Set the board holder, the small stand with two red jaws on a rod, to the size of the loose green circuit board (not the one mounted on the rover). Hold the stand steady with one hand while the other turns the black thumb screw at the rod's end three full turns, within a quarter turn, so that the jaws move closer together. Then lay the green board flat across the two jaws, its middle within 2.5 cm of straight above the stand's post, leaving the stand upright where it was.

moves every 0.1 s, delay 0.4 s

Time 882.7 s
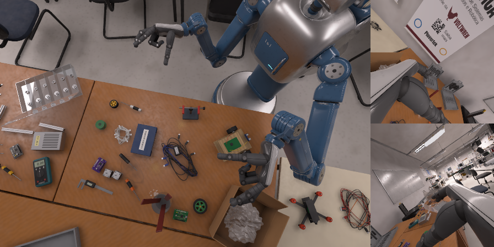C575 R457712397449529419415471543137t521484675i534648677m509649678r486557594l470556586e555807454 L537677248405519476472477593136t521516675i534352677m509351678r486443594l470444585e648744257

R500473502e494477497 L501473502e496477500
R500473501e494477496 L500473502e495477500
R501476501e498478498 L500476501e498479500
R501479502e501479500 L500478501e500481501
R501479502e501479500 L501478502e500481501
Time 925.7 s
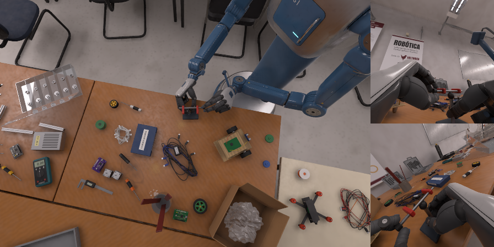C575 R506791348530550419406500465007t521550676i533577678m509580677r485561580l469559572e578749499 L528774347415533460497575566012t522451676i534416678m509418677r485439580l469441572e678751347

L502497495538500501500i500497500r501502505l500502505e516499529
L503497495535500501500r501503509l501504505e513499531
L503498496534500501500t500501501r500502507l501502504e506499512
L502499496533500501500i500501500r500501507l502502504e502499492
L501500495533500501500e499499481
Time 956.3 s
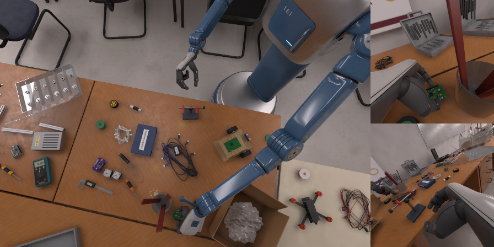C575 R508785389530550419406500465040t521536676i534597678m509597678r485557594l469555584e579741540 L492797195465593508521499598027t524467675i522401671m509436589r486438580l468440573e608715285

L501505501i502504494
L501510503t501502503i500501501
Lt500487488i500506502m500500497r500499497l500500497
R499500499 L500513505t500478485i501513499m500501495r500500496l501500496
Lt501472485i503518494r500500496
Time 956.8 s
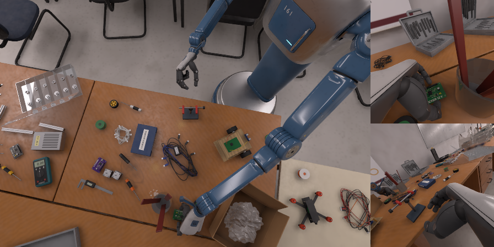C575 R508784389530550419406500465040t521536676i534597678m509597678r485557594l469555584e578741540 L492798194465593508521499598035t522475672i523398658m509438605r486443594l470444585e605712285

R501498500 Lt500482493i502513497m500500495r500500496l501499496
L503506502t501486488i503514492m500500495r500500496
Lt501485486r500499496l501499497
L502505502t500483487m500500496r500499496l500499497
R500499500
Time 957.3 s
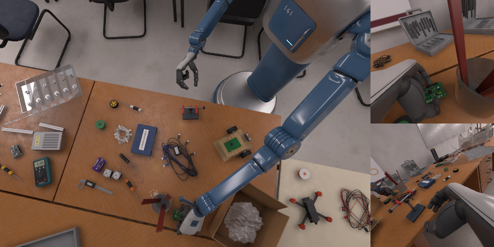C575 R507785389530550419406500466040t521536676i534597678m509597678r485557594l469555584e578742540 L492800195465593508521499598023t524465663i524403659m509439600r486443590l470444581e604713286

Lt501479492m500499497r500499496l500499497
hold
L503501502t502478492i502515495m500499497r499499497l500499497
hold
Lt502476491i502516494m500499497r499498498
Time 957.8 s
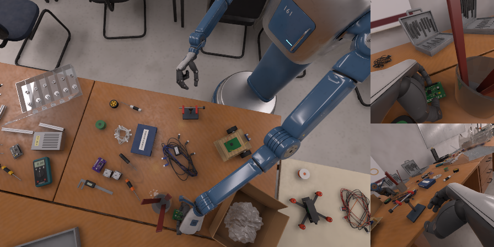C575 R507785389530550419406500465040t521536676i534597678m509597678r485557594l469555584e578741540 L492801195465593507520500598028t524470657i525403655m509439594r486442584l470442576e604713287

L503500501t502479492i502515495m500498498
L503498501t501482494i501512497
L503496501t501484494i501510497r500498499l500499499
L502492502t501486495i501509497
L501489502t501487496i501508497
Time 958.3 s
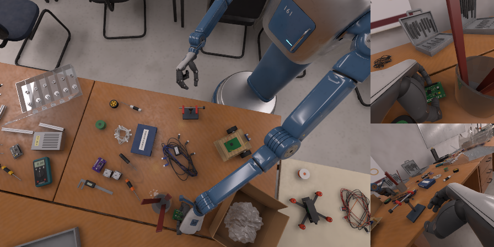C575 R507785389530550419406500465040t521536676i534597678m509597678r485557594l469555584e578741540 L492801195465593507520500598029t524470657i524403655m509437590r485440580l469441573e605714287

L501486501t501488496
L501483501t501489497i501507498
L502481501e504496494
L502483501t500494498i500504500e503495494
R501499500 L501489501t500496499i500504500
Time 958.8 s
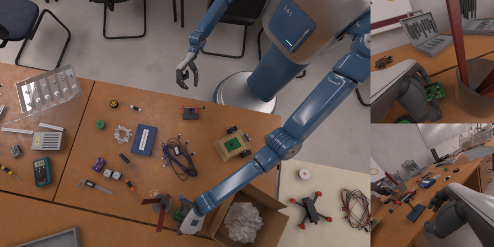C575 R507785389530550419406500465040t521536676i534597678m509597678r485557594l469555584e579741540 L492798195465593507520500598029t523470656i524402656m509436589r486439580l468440572e608715286

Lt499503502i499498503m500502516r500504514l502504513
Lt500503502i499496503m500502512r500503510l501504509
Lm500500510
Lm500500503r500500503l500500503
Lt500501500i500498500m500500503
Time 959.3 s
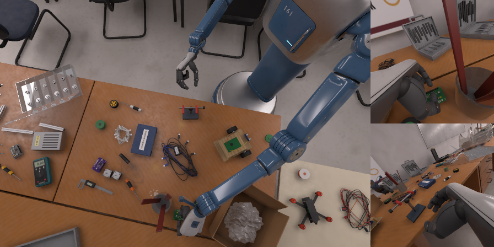C575 R508785389530550419406500465040t521536676i534597678m509597678r485557594l469555584e579741540 L492791195465593507520500598011t524457653i525412654m509437592r486440582l469441574e611715283

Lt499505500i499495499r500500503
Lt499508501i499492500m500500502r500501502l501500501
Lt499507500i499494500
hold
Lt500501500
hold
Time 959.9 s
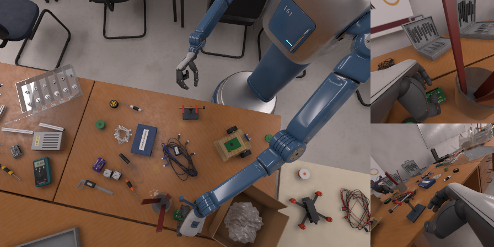C575 R507785389530550419406500465040t521536676i534597678m509597678r485557594l469555584e579741540 L492791195465593507520500598020t524462654i524404656m509438604r486442593l469444584e611715283

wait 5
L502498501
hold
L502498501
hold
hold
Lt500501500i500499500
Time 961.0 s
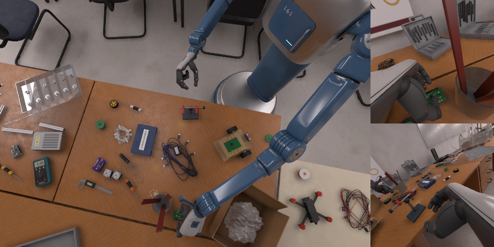C575 R507785389530550419406500465040t521536676i534597678m509597678r485557594l469555584e579741540 L492791195465593507520500598027t523467655i523400657m509438605r486443594l470444584e611715283

Lt496504507i499495507
Lt497503505
Lt497502504i499497505
Lt499501501
hold
Lt500501501
Lt502501501
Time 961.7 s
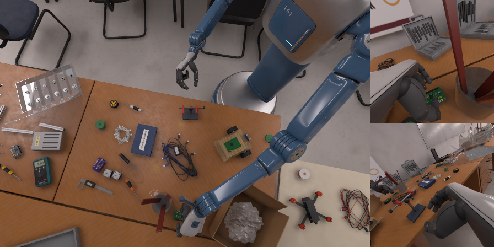C575 R507785389530550419406500465040t521536676i534597678m509597678r485557594l469555584e579741540 L492791195465593507520500598033t520471660i522395663m509438605r486443594l470444584e611715283

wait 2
L504507501500498500500
L505516501500496500500
L504518501
L502514500
L502511501
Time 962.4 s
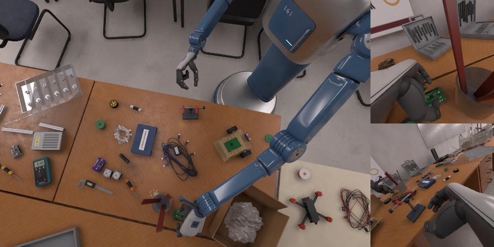C575 R507785389530550419406500465040t521536676i534597678m509597678r485557594l469555584e579741540 L492791195465593507520500598034t522472662i522395663m509438605r486443594l470444584e611716284

L502509502
hold
hold
hold
L501501501498499500500t500498497i500502497
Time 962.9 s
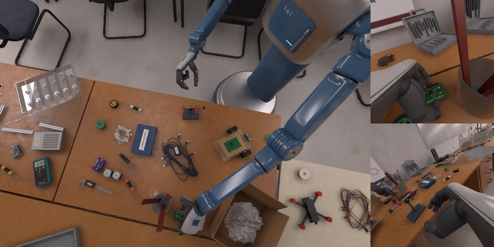C575 R507785389530550419406500465040t521536676i534597678m509597678r485557594l469555584e579741540 L494801195465593507517500599034t522472662i522395663m509438605r486443594l470444584e608716286

Lt501495493i501505493
L502502501498500501500
Lt500499500i500500501
Lt499499504i500502503m500500498r500500498l500500499
Lm500500497r500499497l500500498
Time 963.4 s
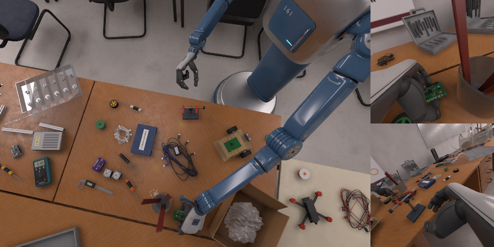C575 R507785389530550419406500465040t521536676i534597678m509597678r485557594l469555584e579741540 L493801195465593505517501599033t522471660i522396661m509438605r486443594l470444584e608716286

Lt500497499i501504497m500500497r500499497l500500497
L501501501t500496498m500500497r500499497
hold
Li500503499
hold
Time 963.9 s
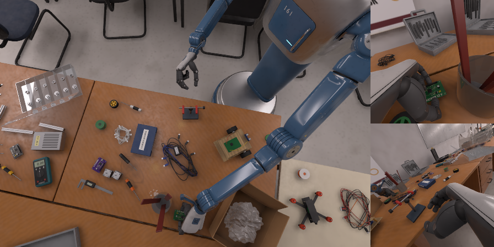C575 R508784389530550419406500465040t521536676i534597678m509597678r485557594l469555584e579741540 L494801195464593504517502599030t522469660i523398661m509438603r486443592l470444583e609717286

hold
L502498501l501500499
L502495501m500500499r500500499
L502492501
L502489501t501497498m500500498r500500499l500499499
L502486501t501496498i500503499m500500498r500499498l500499498
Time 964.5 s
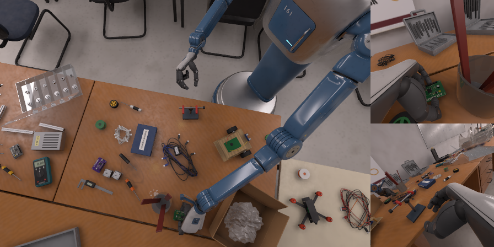C575 R507785389530550419406500465040t521536676i534597678m509597678r485557594l469555584e579741540 L493801195464593504517502599029t522469658i523399658m509438601r486442589l470444581e608717287

L501483501i501504499m500500497r500499497l500499498
L501482501t501495498i501505498m500500497r500499497l500499497
L501483501m500500496r499499496l500499497
L501488500t500494498i500506498m500499496l500499497
Lt500493498i501507498m500499496r500499497l500499497
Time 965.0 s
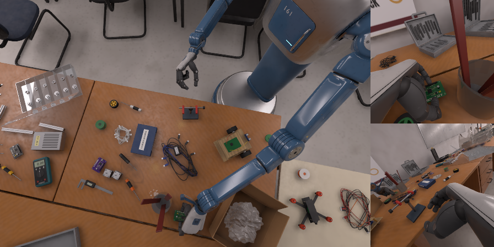C575 R507784389530550419406500465040t521536676i534597678m509597678r485557594l469555584e579741540 L494796195464593504516503599028t523468657i523399658m509438598r486441587l470443579e612718285

Lt500492498m500499497r500499497
Lm500499497r500499497l501499498
L502497503r499499497
L508490508501500500500m500500498l500499499
L515483516502500499500l500500499
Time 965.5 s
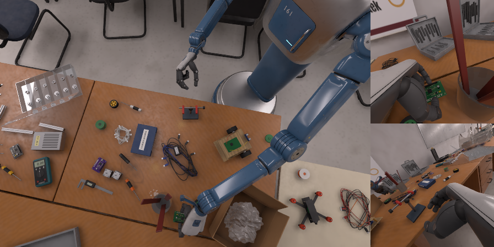C575 R507785389530550419406500465040t521536676i534597678m509597678r485557594l469555584e579741540 L494791195464593504516502599029t523468657i523399658m509437592r486440582l469441574e613718284

L516482530m500500499r500499499e529516498
L513485542e529518502
L509489549
L507491551502501500500
L507493551
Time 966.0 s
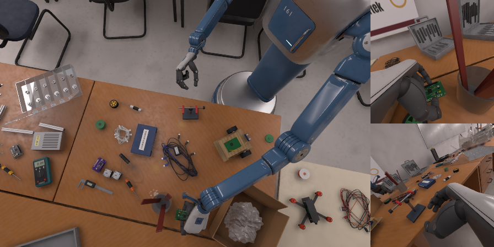C575 R507785389530550419406500465040t521536676i534597678m509597678r485557594l469555584e578741540 L498786202465593504516501599029t523468657i523399658m509436589r485439580l469441572e624724283

L507492551
L506489550
L505486549e507509508
L504479547502500499500e503506506
L503473544e497504506
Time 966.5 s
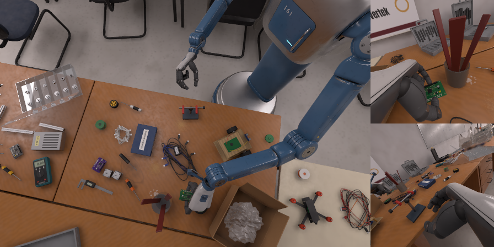C575 R507785389530550419406500465040t521536676i534597678m509597678r485557594l469555584e578741540 L502781229464593504516502599029t523468657i523399658m509436589r486439579l469441572e637735289

L501469542501500499500e493503506
L501470542501499499500e490503507
L501474545501499499500
L501480548501499499500
L500486550501498499500
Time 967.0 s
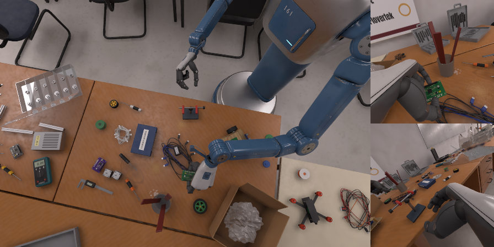C575 R507785389530550419406500465040t521536676i534597678m509597678r485557594l469555584e578741540 L504769253464593504514501599029t523468657i523399658m509436589r486439579l469441572e640739294

L500490551501497499500e484508519
L501493552501497499500e484507519
L501494552501498499500
L501495552500498499500
L501497553500497499500
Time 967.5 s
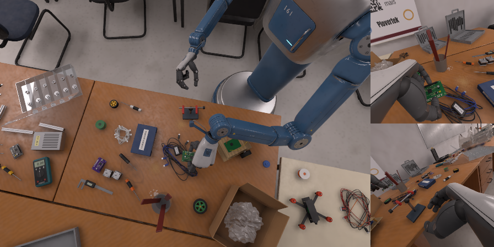C575 R507785389530550419406500465040t521536676i534597678m509597678r485557594l469555584e578742540 L505759279463593502509501600029t523468657i523399658m509436589r486439579l469441572e635744302

L501499553501497499500e483507525
L501500552501498499500
L501500551500498499500
L501501552500498500500
L502503552501498500500e486505528
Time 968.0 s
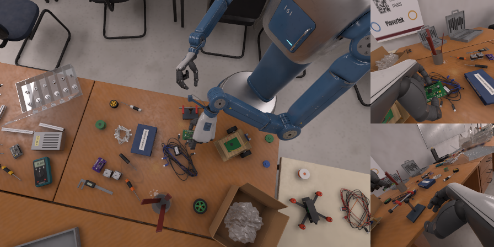C575 R507785389530550419406500465040t521536676i534597678m509597678r485557594l469555584e578741540 L505757307464593500504501600029t523468657i523399658m509436589r486439579l469441572e628749315

L502504549501498499500
L501504541
L501504532
L501502517500500500500
L501500505
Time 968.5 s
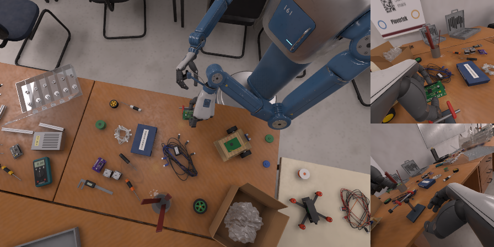C575 R507785389530550419406500465040t521536676i534597678m509597678r485557594l469555584e578742540 L505759335464593498499501600029t523468657i523399658m509436589r486439579l469441572e622753331

hold
hold
L502499500501500500500
hold
L501503499
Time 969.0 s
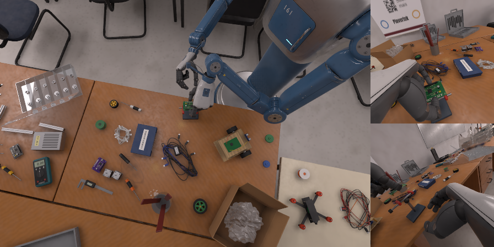C575 R507785389530550419406500465040t521536676i534597678m509597678r485557594l469555584e579742540 L505760344464593498499502600029t523468657i523399658m509436589r486439579l469441572e620754336

L501512498500501500500
L501518497e508502496
L501516497
L501512499
L502510500
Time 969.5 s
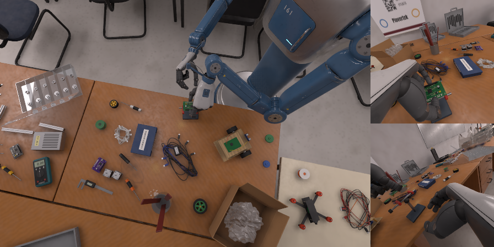C575 R507785389530550419406500465040t521536676i534597678m509597678r485557594l469555584e579742540 L505763343464593499500501600029t523468657i523399658m509436589r486439579l469441572e622754336

L502507500
L501503500
Lt500496499i500503499
Lt500500501i500501500
Lt500501501i500500501
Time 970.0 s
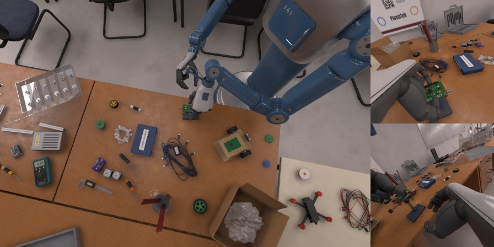C575 R507785389530550419406500465040t521536676i534597678m509597678r485557594l469555584e578742540 L505770343464593499500501600029t523468657i523399658m509436589r486439579l469441572e625755336

Lt499501501i500499502
Lt497501502i499498504
Lt499501503i499498504
Lt499506511i499497509m500500501r500500501l500500501
Lt500509514i500497512m500501507r500501502l500501502
Lt499505509i500497510m500503510r500503509l501503507
Lt498506504i499496504m500502511r500502506l501502505
Lt498499500m500500508r500504506l501502507
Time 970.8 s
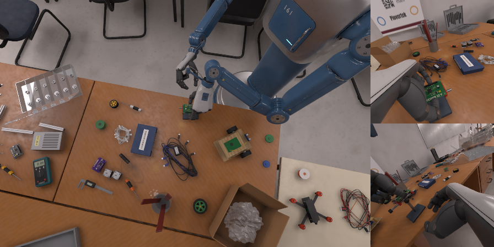C575 R507785389530550419406500465040t521536676i534597678m509597678r485557594l469555584e578742540 L505771343464593499500501600034t522471662i522395664m509436589r486439580l468441572e625755336

Lt501501501i500498499m500499506r500501507l501501506
Lt501498499i500500499
hold
Ll501500501
Lm500500501r500500501
